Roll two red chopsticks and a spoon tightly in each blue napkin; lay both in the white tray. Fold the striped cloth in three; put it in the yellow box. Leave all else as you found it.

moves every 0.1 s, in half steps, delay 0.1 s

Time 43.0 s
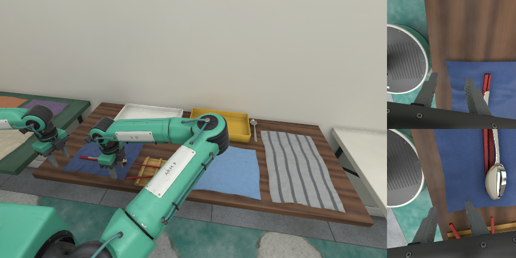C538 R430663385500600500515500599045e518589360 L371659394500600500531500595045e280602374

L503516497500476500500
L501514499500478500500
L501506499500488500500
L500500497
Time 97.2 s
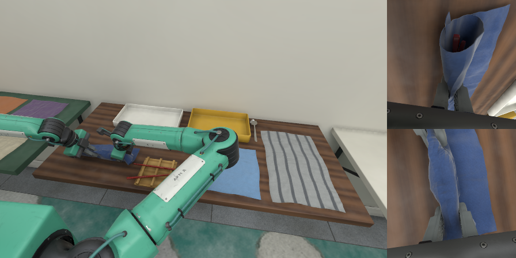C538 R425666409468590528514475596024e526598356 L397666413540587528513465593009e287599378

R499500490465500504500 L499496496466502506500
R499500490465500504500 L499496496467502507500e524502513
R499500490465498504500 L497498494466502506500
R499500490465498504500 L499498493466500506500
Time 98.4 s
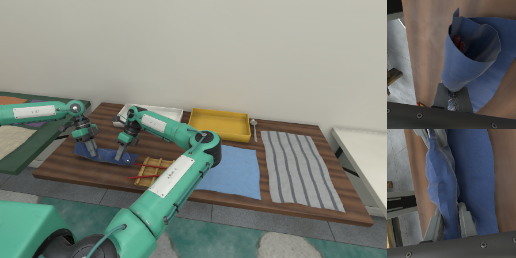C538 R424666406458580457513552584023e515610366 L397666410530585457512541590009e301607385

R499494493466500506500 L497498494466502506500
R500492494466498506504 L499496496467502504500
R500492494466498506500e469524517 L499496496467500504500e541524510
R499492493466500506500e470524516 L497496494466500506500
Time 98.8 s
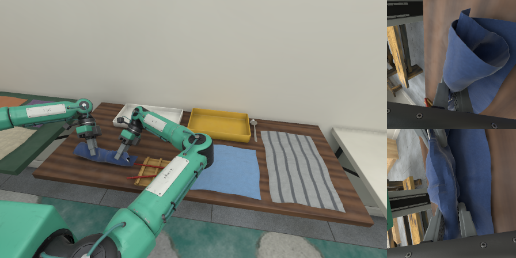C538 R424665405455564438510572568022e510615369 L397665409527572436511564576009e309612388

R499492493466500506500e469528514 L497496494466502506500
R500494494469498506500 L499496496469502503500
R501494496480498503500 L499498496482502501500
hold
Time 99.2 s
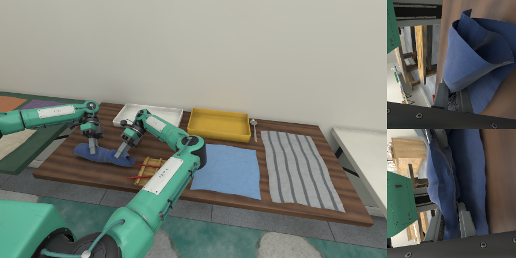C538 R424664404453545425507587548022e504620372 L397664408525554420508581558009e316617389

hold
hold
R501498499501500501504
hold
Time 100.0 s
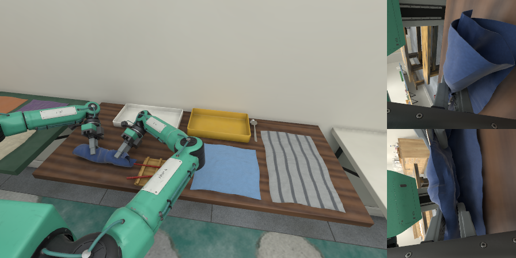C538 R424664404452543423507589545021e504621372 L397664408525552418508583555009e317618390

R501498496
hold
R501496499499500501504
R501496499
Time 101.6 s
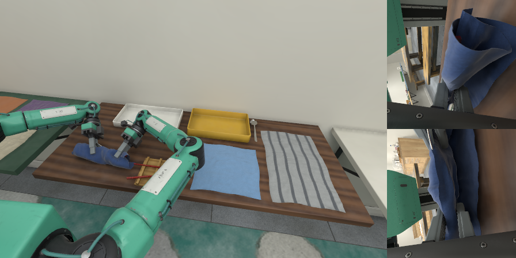C538 R424663404452543423506589546018e503621372 L397663408524552418508583555010e318618390

R501500496499500499510
R503496494499500499520
R504492499
R504488504500500500510
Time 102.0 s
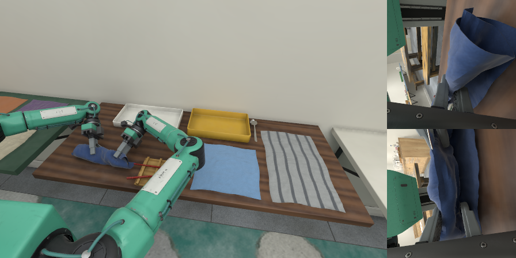C538 R424663404453543423507589545038e504621372 L396664408524552418508583555009e317618390

R508486511
R511486517500498500508
R513488521
R511490520503500500505
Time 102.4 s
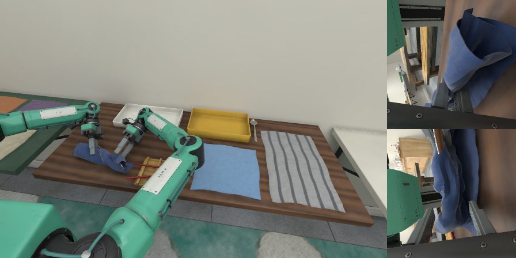C538 R426661407453542423507589545056e503620372 L396664408524552418508583556009e317618390

R507490510516500499500
R503492500530500496505
R500494494537500494500
R500494494537500494505
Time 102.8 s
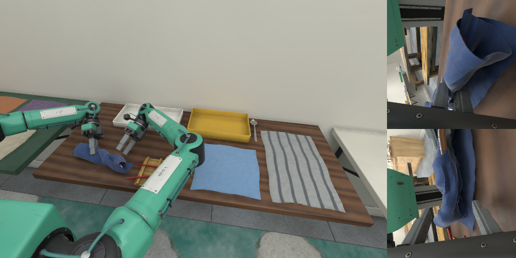C538 R428659409454552428508583555066e504616372 L396664408524552418508583555009e317618390

R499494496537500494500e530464484 Le506504503
R499494496538500496500
R497494494537500494500
R494494494535500496500
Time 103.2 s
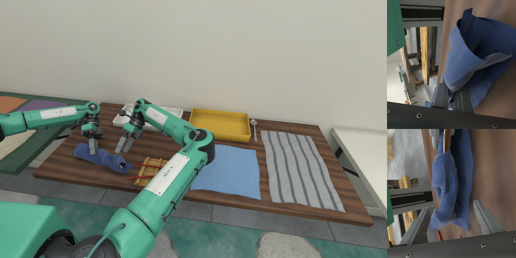C538 R428658409456572446511564576071e512609367 L396664408524552418508583555009e317618390

R492496494535500496500
R492496494537500494500
R492496494537500494500
R492498494535500496500
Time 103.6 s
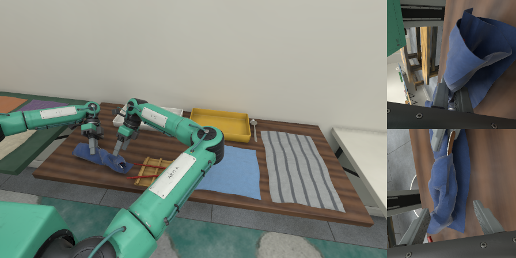C538 R426657408460586468513540591071e518603363 L397664408524552418508583556009e317618390

R492498494535500496500e514474486
R492498494537502494500
R490498493537502494500
R492500492535500496500
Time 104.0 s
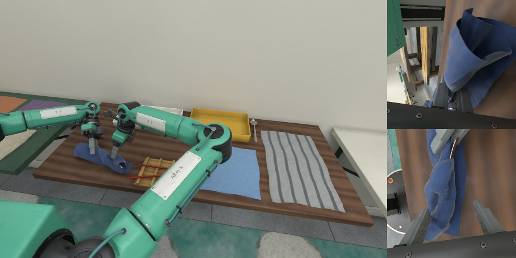C538 R424657407463593494514512598071e522597359 L397664408524552418508583556009e317617390

R492498494535500496500
R492498494537500494500
R493500493537500494500
R493500493537500494500
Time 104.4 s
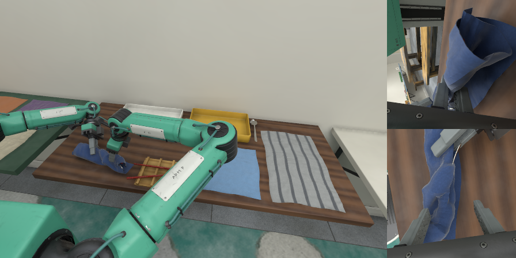C538 R423657406466592520514484598071e524593356 L397664408524552418508583555009e317617390

R492500494537500494500
R492502494537500494500
R492502494535500493500e492504508
R492500494537500494500e490506510
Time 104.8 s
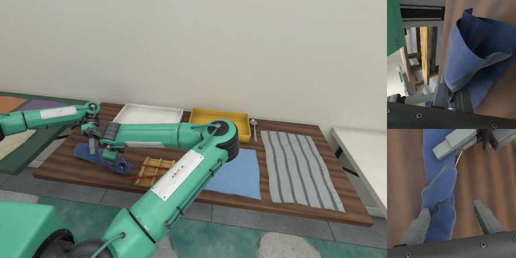C538 R421658405470584545513457589071e525591356 L397664408524552418508583556009e317617390

R494502494537500494500
R497502494533500496500
R499500496521500499500
hold
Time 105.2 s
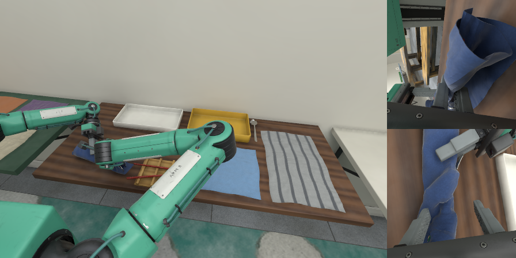C538 R420658404473570566511434575071e523594358 L397664408524552418508583556009e317617390

hold
hold
hold
R503492497489500500495 L500498497500500500505
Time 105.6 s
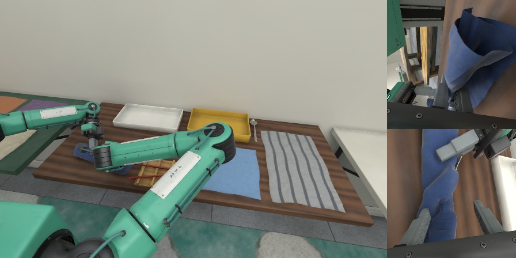C538 R420659404473568568511432572071e523595358 L397664408524552418508583556009e317617390

R506486497479500501500
R507482496477500503495
R511480497476500504500
R516482501476500504495e514476480
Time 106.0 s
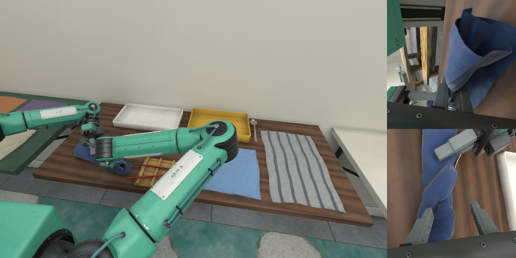C538 R421656404473576559512441580061e525591356 L397664408524553418508583556009e317617390

R520482506476500504500 L499498499501500499500
R524486507475500503495 L500502497514500497500
R525488509476500501500 L499504496527500496500
R524492510477500503495 L497504494531500494500
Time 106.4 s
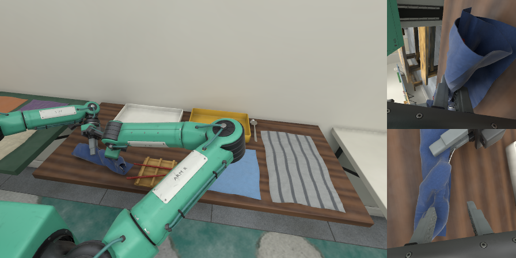C538 R425653405470585544513458590051e528587351 L397664408524556421509580559009e316616389

R524496510476500504500 L497506494534498494500
R525498511476500504500 L499506496534500494500
R523500511476500504500 L499504496533500496500
R520502511477500503500 L499504496533500496500
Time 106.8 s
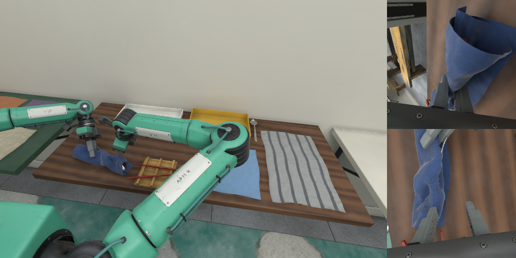C538 R431652408468590528514476596046e530589349 L396666407527573437512562577009e307611387

R517504511477500503500 L499504496534500494500
R511506509477500503500e489508514 L499504496534500494500
R508506506477500503500 L499504496533498496500
R503502503487500501500 L499504496533498496500
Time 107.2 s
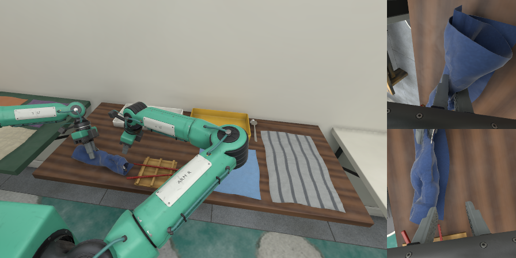C538 R435653410465593511514494599046e530591351 L397667407530586458514540591010e300607385

L499504496533500496500e477480489
R500498497500500500500 L499504496533500496500
L499502496533500496500
L497502497533500496500
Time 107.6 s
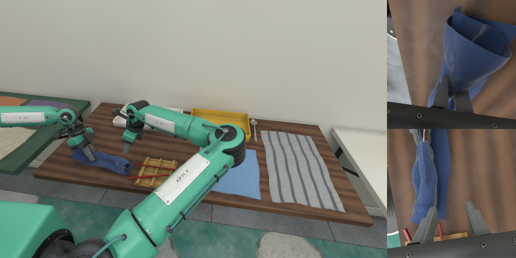C538 R436654411464593505514500599046e529592352 L397668406533592480514516598010e294603382

L497504497533500496500
L500502497533500496500
L500502497533500496500
L497502497533498496500e487484490
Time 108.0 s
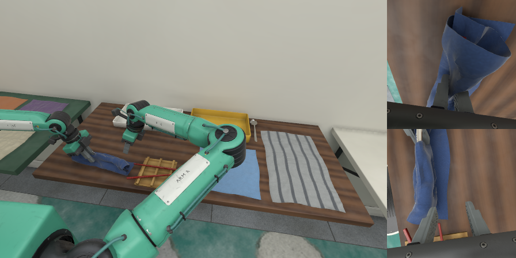C538 R436654411464593505514500599046e529592352 L396669406537593504515490598009e289599379

L499500496531500494500
L500500497520500497500
hold
hold
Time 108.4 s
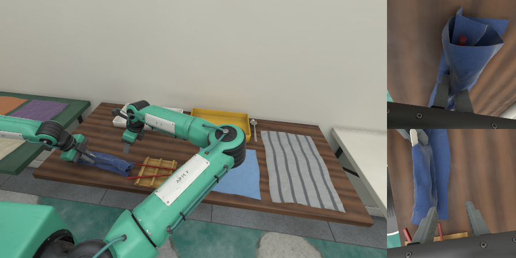C538 R436654411464593505514500599046e529592352 L396669406540589523514469594009e286597377

hold
L500498497
L500498497500500500510
L500498497500500500509
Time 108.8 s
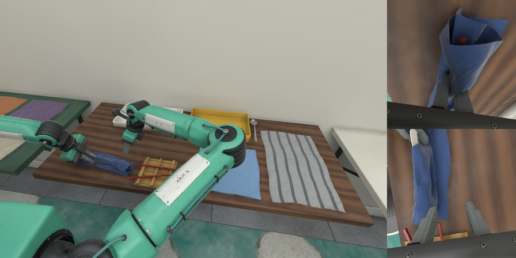C538 R436654411464593505514500599046e529592352 L396669406540589523513469594011e286597377

hold
hold
hold
hold
hold
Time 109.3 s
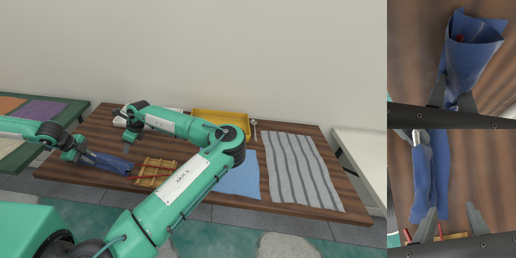C538 R436654411464593505514500599046e529592352 L396669406540589523513469594018e286597377

hold
hold
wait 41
L497498500500500500510
L494494500
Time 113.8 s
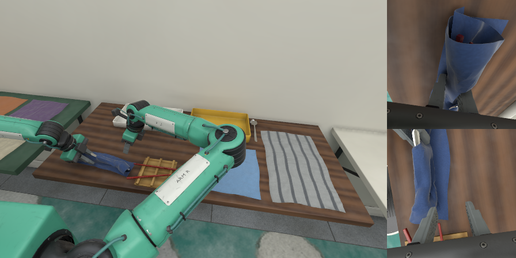C538 R436654411464593505514500599046e529592352 L396669406540589523513469594018e286597377

L490488499500500500516
L487482499
L484480499499500501506
L483478497493500507500
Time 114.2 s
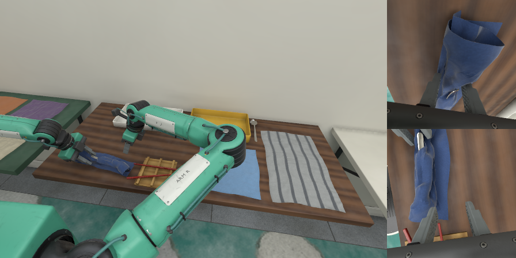C538 R436654411464593505514500599046e529592352 L394667406540589523513469594034e284596376

R499500496500500497495 L482474501489500511500
R497504492500500494500 L479470507489498511500
R494506489499500493495 L475470511489498511500
R493504487497500492500 L470470518487498513500
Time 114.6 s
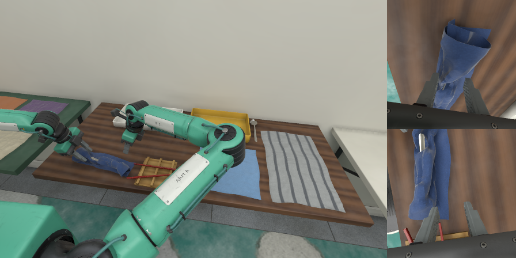C538 R436654410466594505514500599041e528592352 L390662407533593517515477596040e284593374

R493504487500500492500 L470474524487498513500e510480501
R493504487500500492500 L474480528489500511500
R493506487500500492500 L477486531490500513500
R493506487499500493500 L480496534490498513500
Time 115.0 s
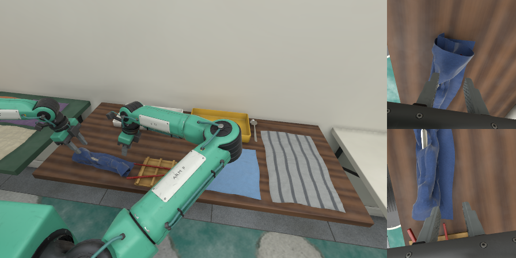C538 R434656408472596504514500599036e526589354 L384656412525597508515488598040e285589374

R494504489499500493497 L483504531489498511500
R494504489499500490500 L490512524489498511500
R496504490 L494512514492498508500
hold
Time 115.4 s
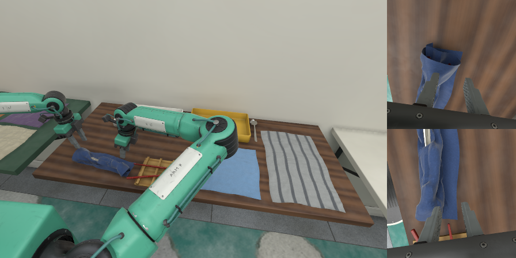C538 R433657406478598503514500599033e523588356 L380657419516599499515498599040e290589377

R500498497 L499498499
L499496499501500501500
hold
hold
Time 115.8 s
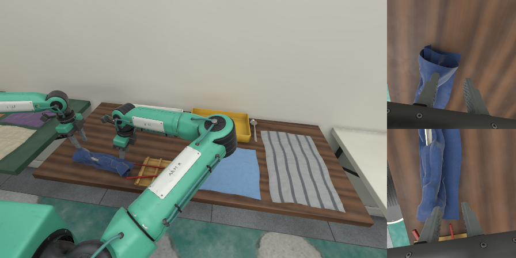C538 R432658405479598503514500599033e522587356 L380658420514599498514500599040e291589378

hold
R503504500500502500495 L513502499500500497495
R504510501500504500500 L525504497499500496500
R506518503501504501500 L534508494499500496495
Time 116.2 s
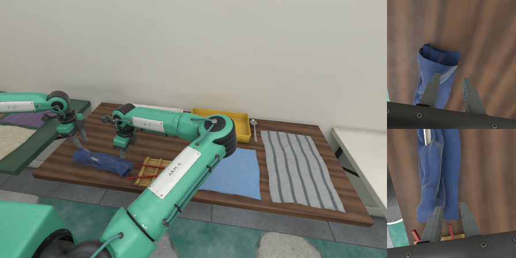C538 R433658405479598503515500599028e523588356 L382658420515599498514500599035e292590378

R506520503500504503500 L538512493500500494500
R504522501500506503500 L538516496500500494496
R501524499501506501500 L537522494500500494500
R500524497501504501497 L531526494500500494500
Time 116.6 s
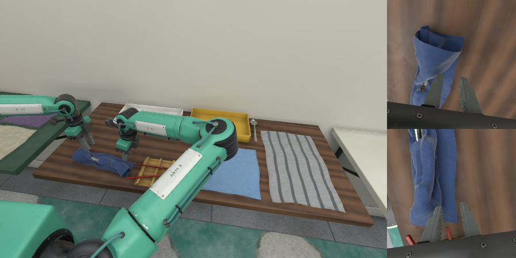C538 R434663406478597504519500598028e524590356 L390662419519598497514500599026e296592381

R500522497500504503497 L523528494500500494500
R500518497500504503500 L514528494499500493500
R500516497501504501500 L508526494499500493500
R500514497 L503520497
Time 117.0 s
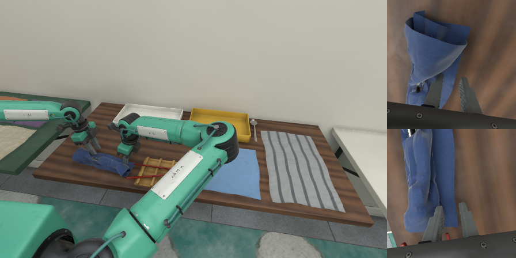C538 R434668406476597505522500597025e524593356 L395669418523597496514500599026e299596383

R500514497 L500514497
R499510499 L499508499
R499506499 L499506499
hold
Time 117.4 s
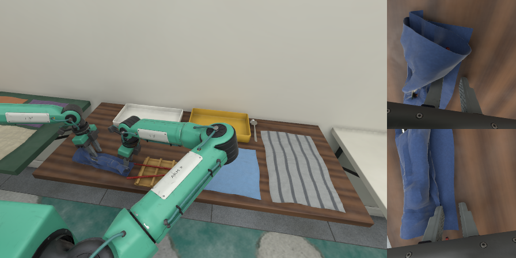C538 R434671406476597506523500597025e525595357 L395672418524597496514500599026e299599383

hold
hold
R499502496500500500496 L500500497500500500495
R497502494 L500500494
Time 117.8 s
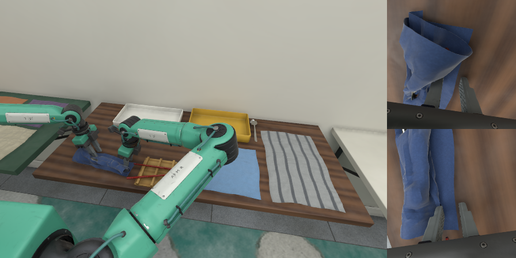C538 R434671406476597506523500597024e525595357 L395672418524597496514500599025e299599383

R499502493500500500495 L499500493500500500495
R497502492 L499500493
R499502493500502500495 L499500493500500500495
R499502493 L499500490
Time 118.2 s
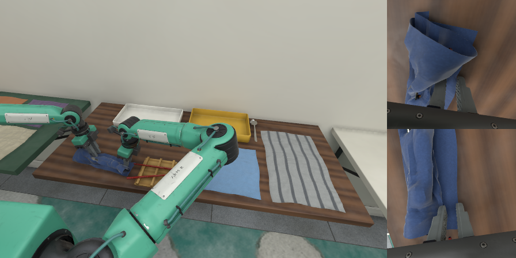C538 R434671405476597505523500597011e525595356 L395672417524597496514501599011e298599383

R499502493500500500497 L500500492500502500497
R497502492 L499500493
hold
hold
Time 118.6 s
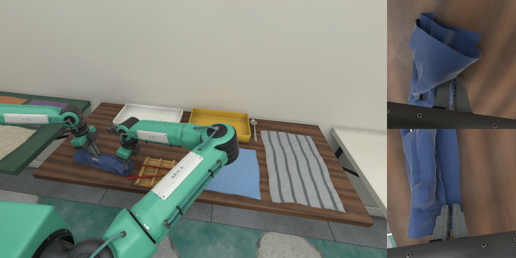C538 R433671404476597505523500597005e525595356 L395672416524597496515501599006e298599383

R500502497501500499497 L500500497501500501497
R499502496
R499502496500500500500 L500500497
hold
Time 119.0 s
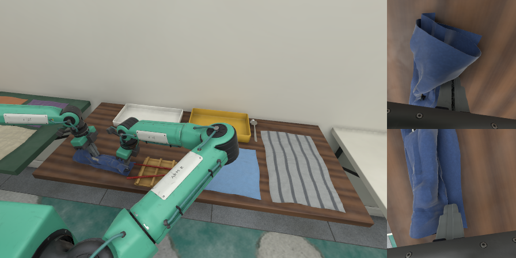C538 R433671403477597506524500597000e525594356 L395672416523597496515500599002e298599383

hold
hold
R500496497500500500512
R500490500497500500526
R500486511486500503500
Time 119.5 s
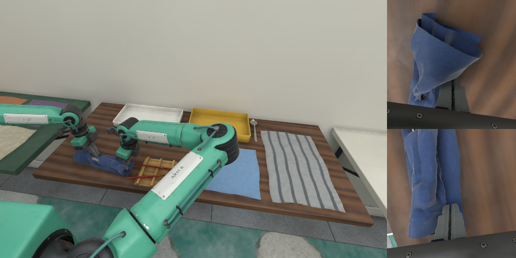C538 R433671403476597506523500597012e525594356 L395672416523597496515500599002e298599383

R499488518477500506500
R497498514484500504500 L499500499
R499504504
R500508497
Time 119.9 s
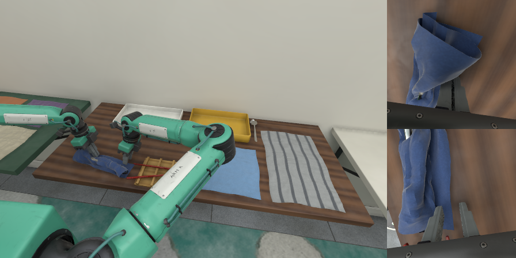C538 R433669406474596494523512597026e523596358 L395672416523597496515500599002e298599383

R500508497500500500500
hold
hold
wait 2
R500500497500500500495
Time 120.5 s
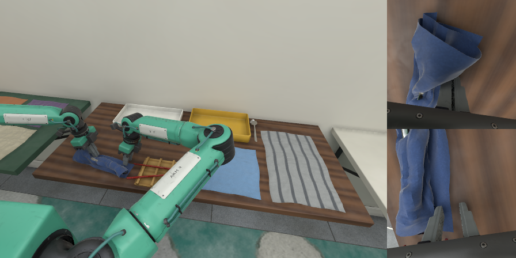C538 R433671406474596494523512596026e523597359 L395672416523597496515500599002e298599383

R499500496
R499500493
R497500492500500500495
R497500492
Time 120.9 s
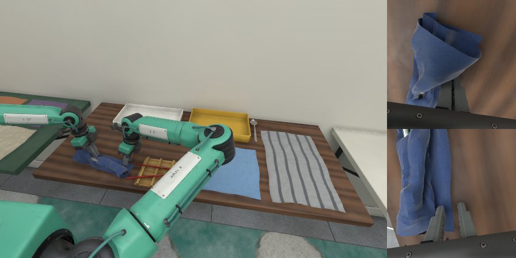C538 R433671406474596494523512596016e523597358 L395672416523597496515500599002e298599383

R497500492500500500495
R497500492
R497500492500500500497
hold
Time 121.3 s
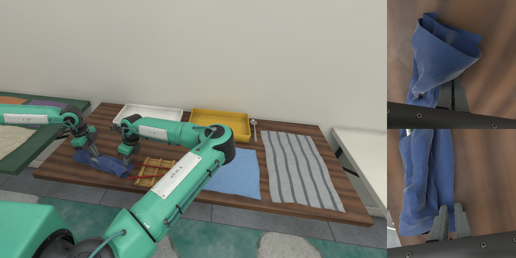C538 R433671404474596494523512596007e523597358 L395672416523597496515500599002e298599383

R499500496500500500497
hold
hold
hold
R499496499 L500492500
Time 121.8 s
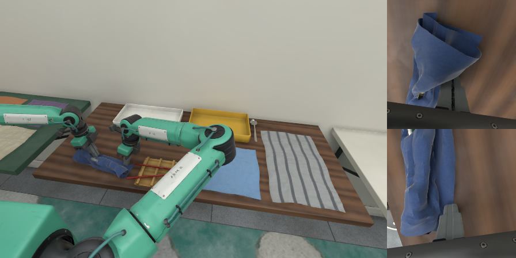C538 R433671404474596494523512596000e523597358 L395672416523597496515500599002e298599383

R499492499 L500482503
R499492499 L499474507
L499468510
L500466511
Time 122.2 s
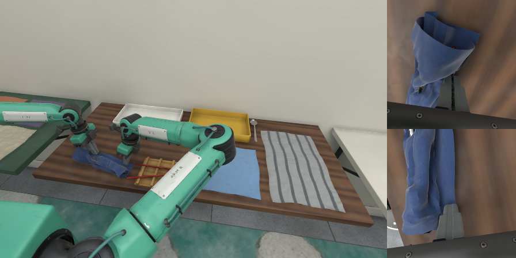C538 R432670404474596494523512596000e523597358 L394668417523597496515500599002e298598383

L499466513
L497468514
L497468517
L497470517501500499500
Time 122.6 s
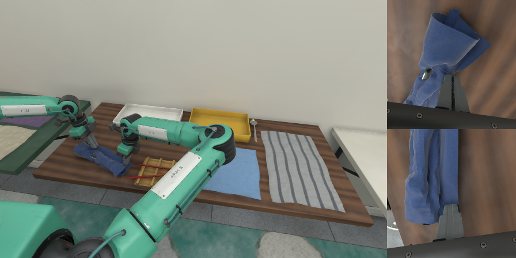C538 R432670404474596494523512596000e523597358 L394661420523597496515500599002e298595382

L496474518
L496478516
L497482514
L499490507
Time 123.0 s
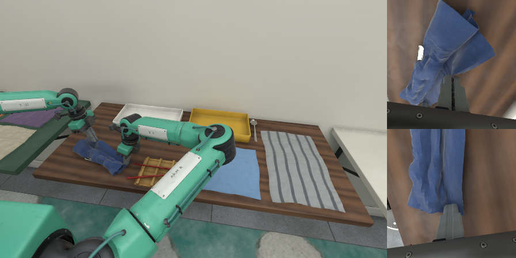C538 R432670404474596494523512596000e523597358 L393656425524597496515500599002e299593382

hold
hold
hold
hold
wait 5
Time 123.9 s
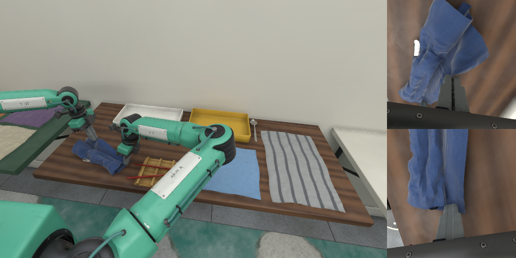C538 R433670404474596494523512596000e523597358 L393655425524597497515500599002e299593382

hold
R500484497500500500510
R499470499500500500530
R494466506
R490470516500500500508
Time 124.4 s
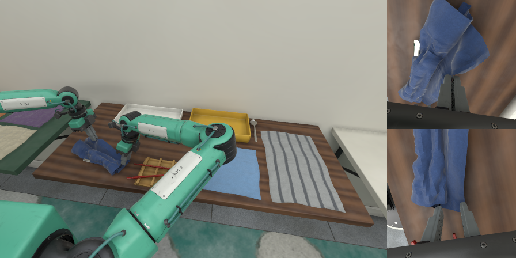C538 R432666404474596494523512596030e524595357 L393655425524597497515500599002e299593382

R484482527499508501500
R483498531497516500500
R490514518497512500500
R497524503
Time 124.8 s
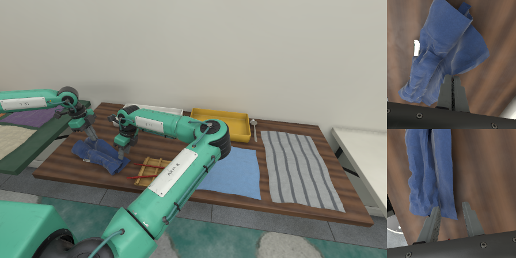C538 R429664410473596495530514594036e520594360 L393655425524597497515500599002e299593382

R500528497
R500524497
R499514499
hold
